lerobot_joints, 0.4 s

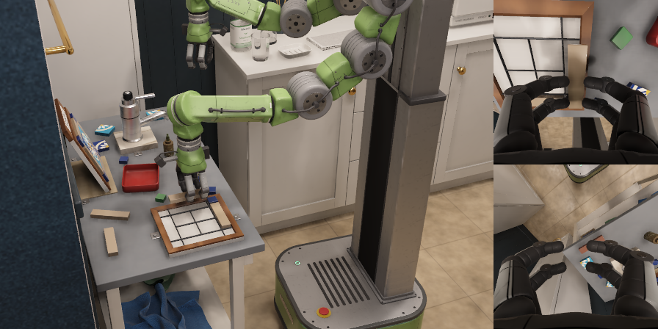R joints 20 -31 83 62 118 150 36, 422 -322 175, 0 0 -100, 47 88 0, 30, tips 18 -23 130, 18 23 131, -18 23 131, -18 -23 131. L joints -2 11 33 53 139 121 -125, 562 178 48, -1 -1 -100, 7 -100 1, 18, tips 18 18 130, 18 -16 130, -18 -16 130, -18 18 130. Torso joints 770. Base. Camera 812 1579 1049, -23 -81 -54, -96 28 -1
{"right_j1.pos": 20.0, "right_j2.pos": -31.4, "right_j3.pos": 83.3, "right_j4.pos": 61.6, "right_j5.pos": 118.0, "right_j6.pos": 150.0, "right_j7.pos": 35.8, "right_grip.pos": 23, "right_thumb_x.pos": 18.4, "right_thumb_y.pos": -23.1, "right_thumb_z.pos": 130.5, "right_index_x.pos": 18.4, "right_index_y.pos": 22.5, "right_index_z.pos": 130.6, "right_middle_x.pos": -18.4, "right_middle_y.pos": 22.5, "right_middle_z.pos": 130.6, "right_ring_x.pos": -18.4, "right_ring_y.pos": -22.5, "right_ring_z.pos": 130.6, "left_j1.pos": -2.1, "left_j2.pos": 11.1, "left_j3.pos": 33.1, "left_j4.pos": 53.4, "left_j5.pos": 138.9, "left_j6.pos": 121.2, "left_j7.pos": -125.5, "left_grip.pos": 14, "left_thumb_x.pos": 18.4, "left_thumb_y.pos": 17.7, "left_thumb_z.pos": 130.1, "left_index_x.pos": 18.4, "left_index_y.pos": -16.4, "left_index_z.pos": 130.3, "left_middle_x.pos": -18.4, "left_middle_y.pos": -16.5, "left_middle_z.pos": 130.3, "left_ring_x.pos": -18.4, "left_ring_y.pos": 17.6, "left_ring_z.pos": 130.5, "t1.pos": 770.4, "forward.pos": 0.0, "left.pos": 0.0, "turn_left.pos": 0.0}

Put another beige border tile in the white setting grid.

{"right_j1.pos": 20.0, "right_j2.pos": -31.4, "right_j3.pos": 83.4, "right_j4.pos": 61.6, "right_j5.pos": 117.9, "right_j6.pos": 150.1, "right_j7.pos": 35.8, "right_grip.pos": 23, "right_thumb_x.pos": 18.4, "right_thumb_y.pos": -22.9, "right_thumb_z.pos": 130.4, "right_index_x.pos": 18.4, "right_index_y.pos": 23.3, "right_index_z.pos": 130.5, "right_middle_x.pos": -18.4, "right_middle_y.pos": 23.3, "right_middle_z.pos": 130.5, "right_ring_x.pos": -18.4, "right_ring_y.pos": -23.3, "right_ring_z.pos": 130.5, "left_j1.pos": -1.1, "left_j2.pos": 11.4, "left_j3.pos": 32.4, "left_j4.pos": 53.2, "left_j5.pos": 139.3, "left_j6.pos": 119.7, "left_j7.pos": -125.2, "left_grip.pos": 3, "left_thumb_x.pos": 18.4, "left_thumb_y.pos": 8.3, "left_thumb_z.pos": 124.6, "left_index_x.pos": 18.4, "left_index_y.pos": -0.9, "left_index_z.pos": 121.8, "left_middle_x.pos": -18.4, "left_middle_y.pos": 0.0, "left_middle_z.pos": 120.8, "left_ring_x.pos": -18.4, "left_ring_y.pos": -0.4, "left_ring_z.pos": 120.0, "t1.pos": 770.5, "forward.pos": 0.0, "left.pos": 0.0, "turn_left.pos": 0.0}
